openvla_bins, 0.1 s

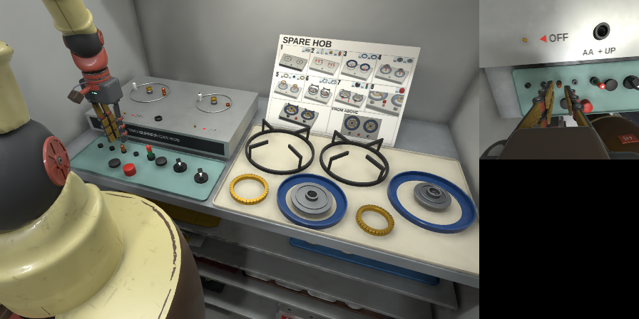R -365 -75 852, 1 76 65, 94 22 -28, 24. Base. Camera 1381, -1 -75 -66

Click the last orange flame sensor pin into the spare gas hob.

128 130 130 128 128 128 46 128 128 128
